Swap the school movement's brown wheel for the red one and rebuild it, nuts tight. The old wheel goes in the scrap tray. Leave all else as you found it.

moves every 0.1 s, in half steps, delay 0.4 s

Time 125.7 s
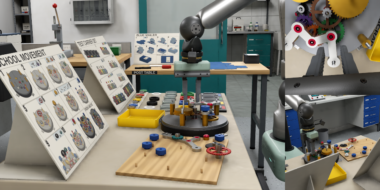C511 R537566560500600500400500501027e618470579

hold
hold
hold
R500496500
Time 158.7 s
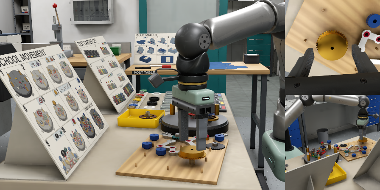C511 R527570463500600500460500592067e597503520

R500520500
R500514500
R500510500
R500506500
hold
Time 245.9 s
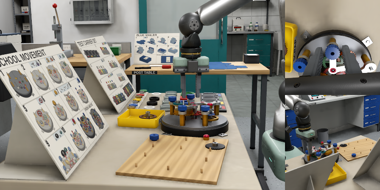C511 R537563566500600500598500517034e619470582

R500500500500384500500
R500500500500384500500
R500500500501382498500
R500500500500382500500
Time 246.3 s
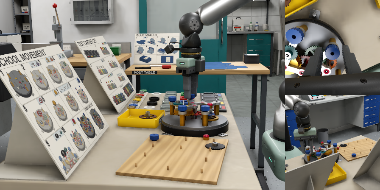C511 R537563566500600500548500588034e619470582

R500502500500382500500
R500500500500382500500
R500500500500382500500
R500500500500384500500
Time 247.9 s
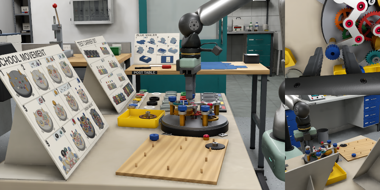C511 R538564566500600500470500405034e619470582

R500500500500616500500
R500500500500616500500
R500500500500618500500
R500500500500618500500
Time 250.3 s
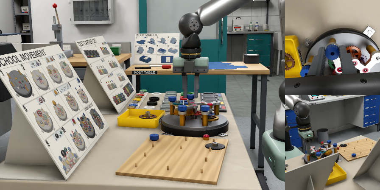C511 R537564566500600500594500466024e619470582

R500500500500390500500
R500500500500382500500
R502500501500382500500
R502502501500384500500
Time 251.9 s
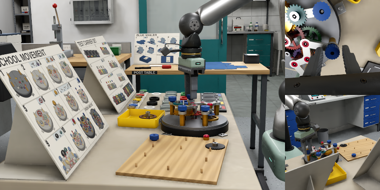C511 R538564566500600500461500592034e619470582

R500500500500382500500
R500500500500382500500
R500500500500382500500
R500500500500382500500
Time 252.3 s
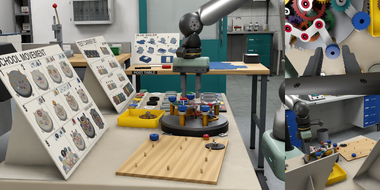C511 R537564566500600500404500527034e619470582

R500500500500384500500
R500500500500398500466
R500500500500476500500
R500500500500560500500
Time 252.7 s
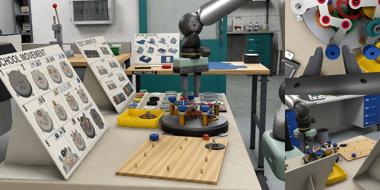C511 R538564566500600500419500441034e619470582

R500500500500598500500
R500500500500604500500
R500500500500604500500
R500500500500604500500
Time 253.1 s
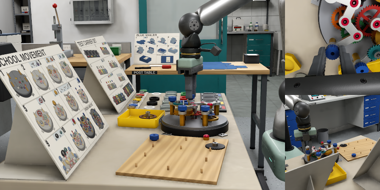C511 R537564566500600500449500414022e619470582

R500498500500606500500
R502498501500606500500
R502498501500604500500
R502498501500604500500
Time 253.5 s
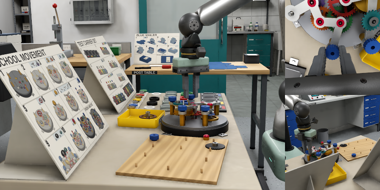C511 R537564566500600500406500466022e619470582

R502498501500604500500
R502498501500604500500
R502498501501604498500
R502498501501596498500
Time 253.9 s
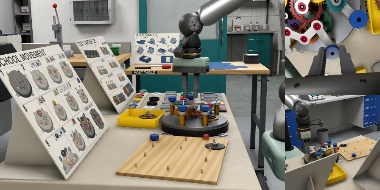C511 R537564566500600500415500553022e619470582

R502498501500560500500
R502498501500522500500
hold
hold
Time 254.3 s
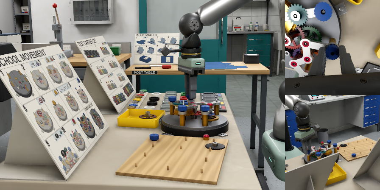C511 R537564566500600500469500595022e619470582

R502498501500538500500
R502498501500576500500
R502498501500588500500
R502498501500590500500
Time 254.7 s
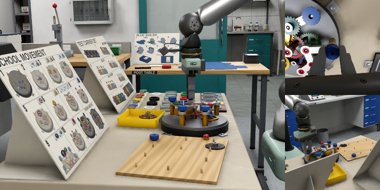C511 R537564566500600500496500600022e619470582

R502498501500592500500
R502498501500592500500
R502498501500592500500
R500500500500496500500
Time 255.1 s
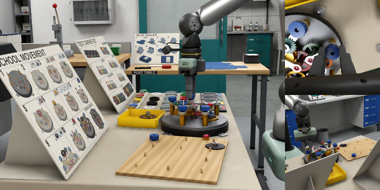C511 R537564566500600500548500588022e619470582

hold
hold
hold
hold
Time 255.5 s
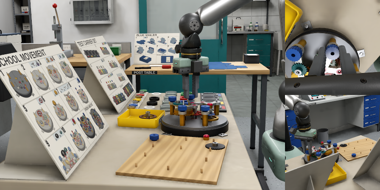C511 R537564566500600500589500545022e619470582

R500500500500542500500
R500500500500584500500
R500500500500600500500
R500500500500602500500
R500500500500604500500
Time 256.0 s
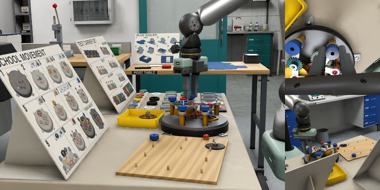C511 R537564566500600500580500560022e619470582

R500500500500598500510
R500500500499562502500
hold
hold
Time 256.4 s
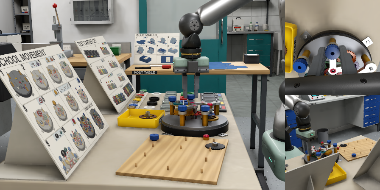C511 R537564566500600500600500496024e619470582

hold
hold
R500486500501498498500
R499472497501490498500
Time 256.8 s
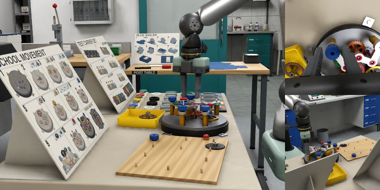C511 R537564566500600500588500452034e619470582

R492472485500456500500
R482478469500420500500
R469486446500406500500
R459492427500406500500
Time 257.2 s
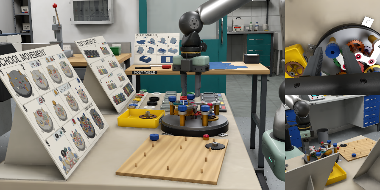C511 R537563566500600500588500452034e620470582

R453502415501410498500
R453508413501418498500
R451512412498424499500
R450514414497426501500
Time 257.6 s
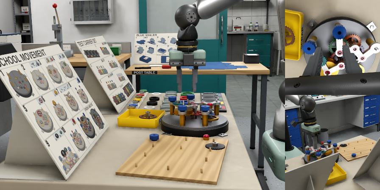C511 R533557557500600500599500510034e617470581

R452520415499426502500
R454524414500426500500
R453530415498420499500
R453536420497416501500
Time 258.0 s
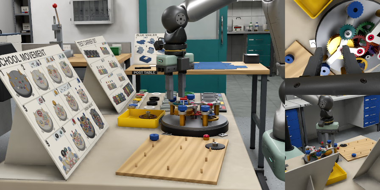C511 R523559540501600501579499561034e602474575

R462542433499414502500
R471546447499416502500
R482540469499432502500
R493530487500450500500
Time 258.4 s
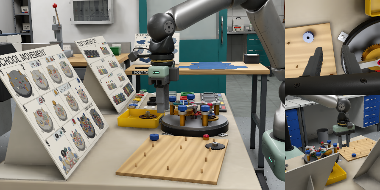C511 R512565519501600500524499597034e586482568

R497514496500472500500
R498504499
hold
hold
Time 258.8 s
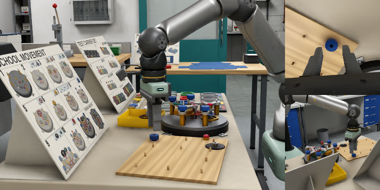C511 R506574509500600500468500595034e575490563

R500512500
R502522501
R502522501
R500516500
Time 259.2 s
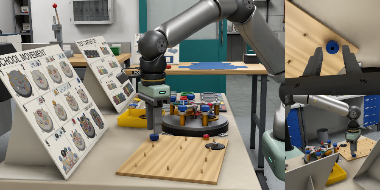C511 R506575508500600500460500592034e573491563

R500512500
R500508500
hold
hold
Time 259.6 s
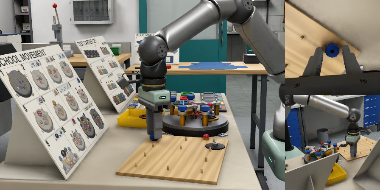C511 R506579509500600500460500592034e573492563

R501498498498500499466
hold
R500500500
hold
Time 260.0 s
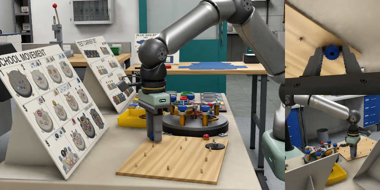C511 R506580509500600501460500592034e572492563

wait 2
R500484500500498500500
R501464503500488500500
R511446510500456500500
R523434521500422500500
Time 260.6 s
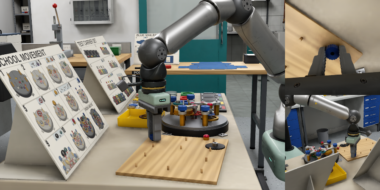C511 R506580508501600500460501592022e572492563

R542434537500406500500
R557444552500404500500
R566456561500408500500
R571466563500412500500
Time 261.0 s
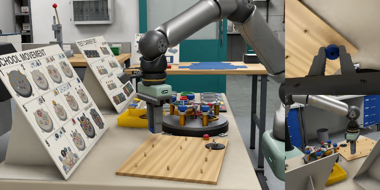C511 R507573509501600500447501584022e574490565

R574476565501418498500
R575484568501420498500
R577490569500420500500
R579494570500418500500
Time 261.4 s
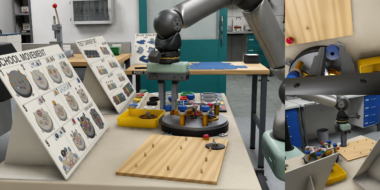C511 R517562518500600500407500537022e586480576

R577500569501414498500
R574504567501410498500
R566510561501406498500
R557514552500404500500
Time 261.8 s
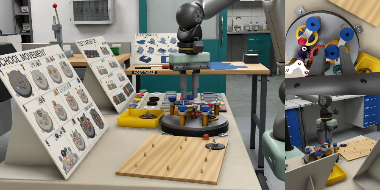C511 R535557535500600500406500467022e608472582

R538518535500410500500
R522518518500422500500
R507512508501452498500
hold
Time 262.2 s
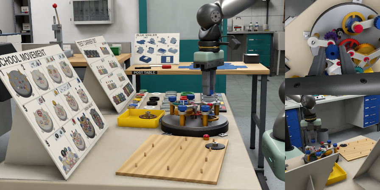C511 R551558549500600500448500415022e631469578

R500500500500498500500
hold
hold
R500506500
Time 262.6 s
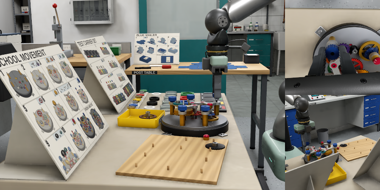C511 R557561555500600500500500400022e638469577

R500510500
R500510500
R500508500500508500500
R500504500500550500500
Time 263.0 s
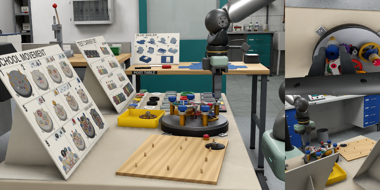C511 R557561555500600500501500400022e638469577

R500502500500594500500
R500502500500614500500
R500502500500618500500e504502484
R500502500500618500500
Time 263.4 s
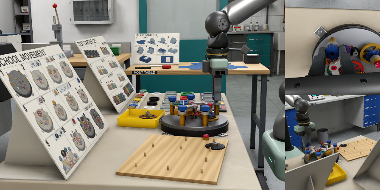C511 R557563555500600500500500400022e637469577

R500502500500618500500
R501502498500616500500
R501502498500616500500e503502481
R500502500500618500500
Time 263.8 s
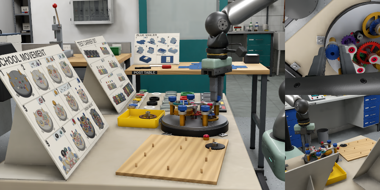C511 R557563555500600500436500424022e638470575

R500502500500618500500
R498502499500618500500e505506473
R498502499500618500500
R498502499500618500500
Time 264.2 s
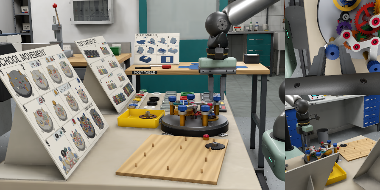C511 R557563555500600500401500514022e639470572

R498500499500618500500e505506478
R498500499500616500500e501502489
R498500499500616500500e499500497
R498500499500618500500e499500502
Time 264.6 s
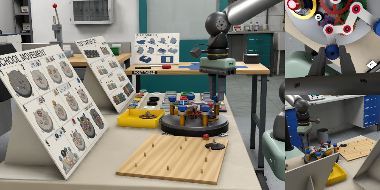C511 R557563555500600500449500586022e640471566

R497500501500618500500e499500502
R499500502500618500500e498498499
R499500502500618500500e500498500
R499500502500618500500e498500504
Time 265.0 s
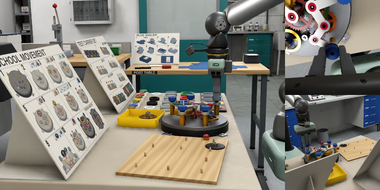C511 R557564555500600500536500593022e641472563

R499500502500618500500e498500504
R499500502500616500500e498500504
R499500502500608500500e499500502
R500500500500568500500
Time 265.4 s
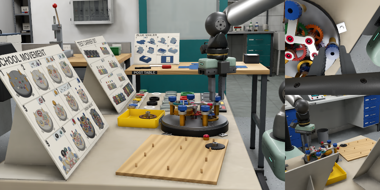C511 R557564554500600500595500530022e641472563

R500500500500524500500
hold
hold
R502500501500450500512
